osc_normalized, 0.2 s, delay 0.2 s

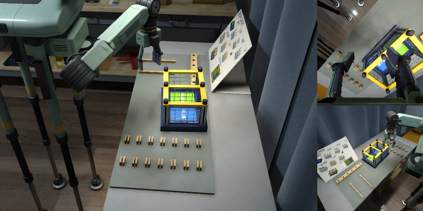R 502 -39 1078, -1 1 -100, 71 71 0, 72. Base. Camera 636 -1171 1767, -6 78 -62, 100 8 0

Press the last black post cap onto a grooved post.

done
